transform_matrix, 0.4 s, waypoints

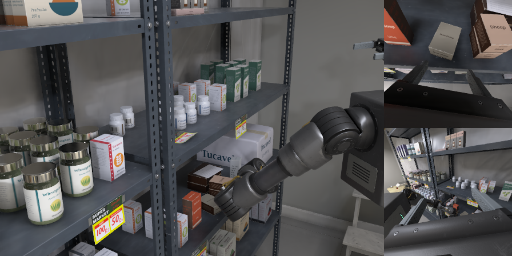R 372 -53 663, 8 99 -7, 98 -7 16, 110. L 529 362 44, 53 46 -71, 60 -79 -6, 92. Camera -750 855 838, 92 -23 -32, -25 -97 -1
right matrix: -0.153 0.985 0.080 0.372 0.082 -0.068 0.994 -0.053 0.985 0.159 -0.071 0.663; gripper: 0.110
left matrix: 0.591 0.605 0.534 0.529 0.395 -0.794 0.462 0.362 0.704 -0.062 -0.708 0.044; gripper: 0.092

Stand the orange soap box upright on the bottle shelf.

right matrix: -0.153 0.985 0.081 0.371 0.082 -0.069 0.994 -0.053 0.985 0.159 -0.071 0.663
left matrix: 0.561 0.583 0.588 0.512 0.349 -0.810 0.471 0.377 0.751 -0.059 -0.658 0.052; gripper: 0.099
